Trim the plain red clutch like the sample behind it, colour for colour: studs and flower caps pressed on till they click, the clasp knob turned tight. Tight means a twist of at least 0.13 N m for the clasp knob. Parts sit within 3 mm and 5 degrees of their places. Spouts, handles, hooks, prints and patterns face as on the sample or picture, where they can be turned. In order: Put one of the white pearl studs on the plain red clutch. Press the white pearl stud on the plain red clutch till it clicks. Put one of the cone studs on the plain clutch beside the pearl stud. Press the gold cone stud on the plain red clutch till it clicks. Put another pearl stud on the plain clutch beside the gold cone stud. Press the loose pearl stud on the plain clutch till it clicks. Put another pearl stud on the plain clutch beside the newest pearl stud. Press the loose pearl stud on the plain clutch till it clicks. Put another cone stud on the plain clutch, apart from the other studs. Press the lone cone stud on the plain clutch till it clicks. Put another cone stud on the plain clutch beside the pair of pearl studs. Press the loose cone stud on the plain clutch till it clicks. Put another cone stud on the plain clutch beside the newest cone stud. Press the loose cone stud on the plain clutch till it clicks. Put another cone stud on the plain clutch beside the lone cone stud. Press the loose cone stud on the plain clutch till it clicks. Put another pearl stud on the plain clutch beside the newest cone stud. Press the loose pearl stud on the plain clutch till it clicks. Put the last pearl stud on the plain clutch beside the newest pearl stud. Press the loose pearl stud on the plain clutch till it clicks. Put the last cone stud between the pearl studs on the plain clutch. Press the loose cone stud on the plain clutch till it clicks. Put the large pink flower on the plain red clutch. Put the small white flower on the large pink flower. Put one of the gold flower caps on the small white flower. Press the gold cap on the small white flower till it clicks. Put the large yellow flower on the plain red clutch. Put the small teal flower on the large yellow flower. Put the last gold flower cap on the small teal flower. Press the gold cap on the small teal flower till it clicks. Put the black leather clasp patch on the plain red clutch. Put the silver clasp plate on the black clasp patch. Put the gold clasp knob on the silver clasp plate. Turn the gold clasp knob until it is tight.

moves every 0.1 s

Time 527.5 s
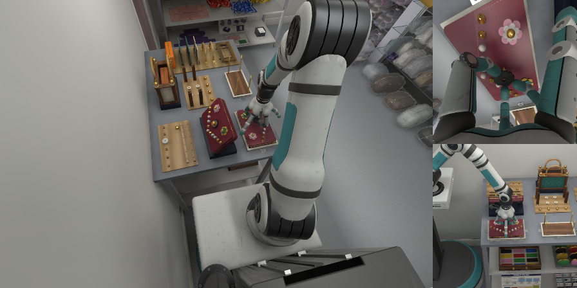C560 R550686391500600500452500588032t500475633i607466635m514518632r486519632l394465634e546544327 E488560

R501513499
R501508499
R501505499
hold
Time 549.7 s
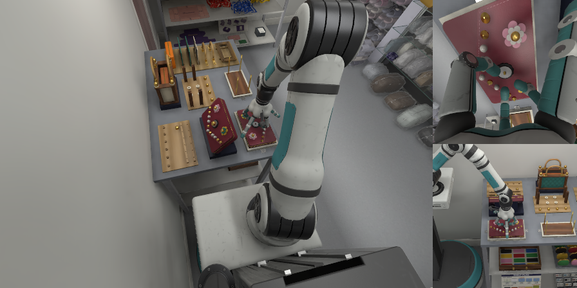C560 R550686390500600500445500584035t500474632i613463629m515521633r485521633l391464633e546544327 E488560

R500487500
R500490500l496499496
hold
hold
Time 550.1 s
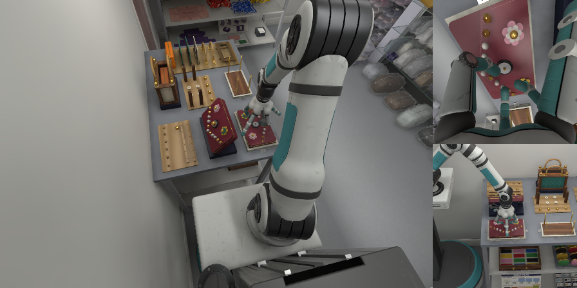C560 R550683391500600500445500584035t500474632i613463629m515521633r485521633l391464633e545542325 E488560

Rl497499498
hold
Rl497499497
Rt500492506i496501503m504506506r495506506l501501501
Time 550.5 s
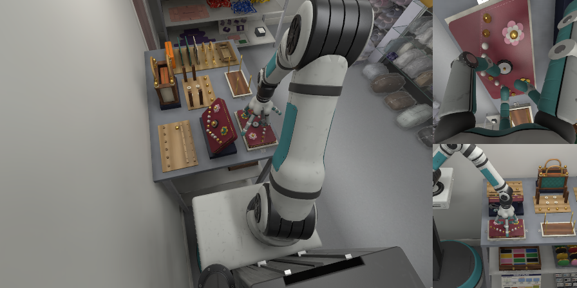C560 R550683391500600500445500584036t500474633i613463629m515521633r485521633l389464630e545542325 E488560

Rt500474515i488504510m516522515r484522515l510504508
Rt500456516i479507514m527538516r473537515l520507514
Rt500451508i478507514m532544508r469543507l523507514
Rt500463500i483506509m523532499r477532499
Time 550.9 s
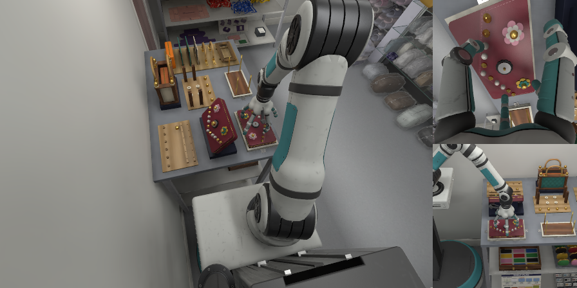C560 R550683391500600500445500584136t500425650i592470644m545562650r455561650l409470644e545543325 E488560

Rt500478497i491503504
Rr495507498
hold
R501498499t500505500i498501500m499499500r501499500l503501500
